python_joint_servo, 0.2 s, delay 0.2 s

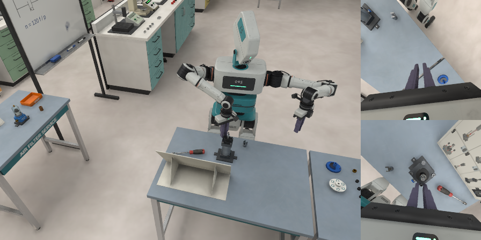R joints 123 17 -122 108 -63 64 39, 396 -57 163, 0 0 -100, 60 -80 0, 14. L joints 99 76 -76 114 -79 109 -89, 374 370 257, 1 0 -100, -78 63 -1, 14. Torso joints 370. Base. Camera 1636 -54 1348, -74 -17 -65, -20 98 -3
right.servo_j([2.141, 0.295, -2.121, 1.877, -1.108, 1.110, 0.675])
right.gripper.move(0.014)
left.servo_j([1.721, 1.321, -1.330, 1.983, -1.380, 1.902, -1.548])
left.gripper.move(0.014)
torso.move(0.370)
base.move(0.000, 0.000, 0.000)

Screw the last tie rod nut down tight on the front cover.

right.servo_j([2.042, 0.354, -2.017, 1.858, -1.202, 1.210, -0.223])
right.gripper.move(0.000)
